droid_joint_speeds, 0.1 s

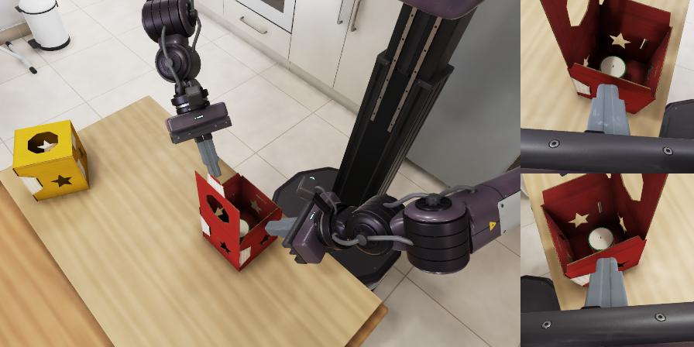R joints 70 50 -106 96 -22 7 59, 494 -75 914, 20 66 -73, 95 -31 -2, 0. L joints 19 34 -28 88 -64 -12 22, 495 89 907, 20 -68 -70, -96 -27 0, 0. Torso joints 846. Base. Camera 763 289 1495, -45 -41 -79, -72 70 5

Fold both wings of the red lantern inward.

[-0.01, -0.02, -0.01, -0.07, 0.01, 0.10, -0.08, 1.00, 0.06, -0.02, -0.02, -0.06, -0.04, 0.01, -0.02, 1.00, 0.000, 0.000, 0.000, 0.00]
